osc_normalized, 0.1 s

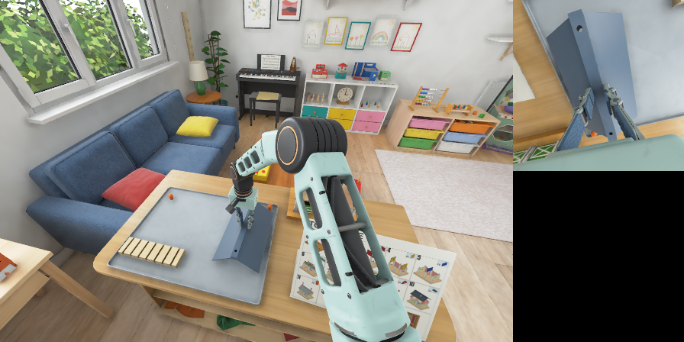R 498 314 112, -1 0 -100, 4 100 0, 23. Base. Camera 4 154 811, 75 17 -63, 22 -98 0

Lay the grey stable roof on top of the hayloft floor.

[0.003, 0.000, 0.145, 0.000, 0.000, 0.000, 0.79, 0.000, 0.000, 0.000]
